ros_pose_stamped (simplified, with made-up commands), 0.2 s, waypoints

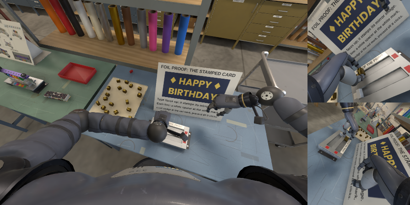R 400 -301 133, 1 5 -100, 34 94 5, 21, tips 15 22 125, 15 72 126, 7 43 74, -10 40 66, -21 39 59. L 355 -51 73, 5 -1 -100, -96 27 -5, 10, tips 16 -30 124, 15 -64 125, 6 -45 62, -10 -43 56, -22 -41 51. Base. Camera 119 1 676, 52 2 -85, 3 -100 0
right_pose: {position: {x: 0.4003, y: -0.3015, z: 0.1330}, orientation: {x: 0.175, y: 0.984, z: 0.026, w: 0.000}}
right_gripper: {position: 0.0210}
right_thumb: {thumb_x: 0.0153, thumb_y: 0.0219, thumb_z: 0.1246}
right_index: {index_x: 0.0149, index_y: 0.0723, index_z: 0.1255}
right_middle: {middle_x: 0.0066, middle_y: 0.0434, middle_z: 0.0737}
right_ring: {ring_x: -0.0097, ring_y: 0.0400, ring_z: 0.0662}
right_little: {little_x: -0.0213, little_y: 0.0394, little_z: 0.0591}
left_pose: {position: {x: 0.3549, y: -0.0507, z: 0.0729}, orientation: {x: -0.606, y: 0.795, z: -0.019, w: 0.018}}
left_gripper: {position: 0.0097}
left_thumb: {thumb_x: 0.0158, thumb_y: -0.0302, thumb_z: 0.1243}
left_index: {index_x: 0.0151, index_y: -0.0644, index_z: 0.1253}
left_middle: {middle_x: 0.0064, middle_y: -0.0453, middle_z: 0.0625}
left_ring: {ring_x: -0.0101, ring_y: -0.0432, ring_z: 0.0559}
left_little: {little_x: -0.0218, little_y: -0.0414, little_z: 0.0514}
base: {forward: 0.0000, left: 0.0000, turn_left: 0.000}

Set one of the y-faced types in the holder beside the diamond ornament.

right_pose: {position: {x: 0.4001, y: -0.3005, z: 0.1333}, orientation: {x: 0.174, y: 0.984, z: 0.025, w: 0.003}}
right_gripper: {position: 0.0211}
right_thumb: {thumb_x: 0.0153, thumb_y: 0.0221, thumb_z: 0.1246}
right_index: {index_x: 0.0148, index_y: 0.0720, index_z: 0.1255}
right_middle: {middle_x: 0.0057, middle_y: 0.0438, middle_z: 0.0737}
right_ring: {ring_x: -0.0099, ring_y: 0.0402, ring_z: 0.0654}
right_little: {little_x: -0.0213, little_y: 0.0397, little_z: 0.0591}
left_pose: {position: {x: 0.3550, y: -0.0508, z: 0.0618}, orientation: {x: -0.605, y: 0.796, z: -0.022, w: 0.015}}
left_gripper: {position: 0.0000}
left_thumb: {thumb_x: 0.0179, thumb_y: -0.0492, thumb_z: 0.1182}
left_index: {index_x: 0.0180, index_y: -0.0465, index_z: 0.1194}
left_middle: {middle_x: 0.0063, middle_y: -0.0443, middle_z: 0.0633}
left_ring: {ring_x: -0.0102, ring_y: -0.0435, ring_z: 0.0556}
left_little: {little_x: -0.0212, little_y: -0.0410, little_z: 0.0523}
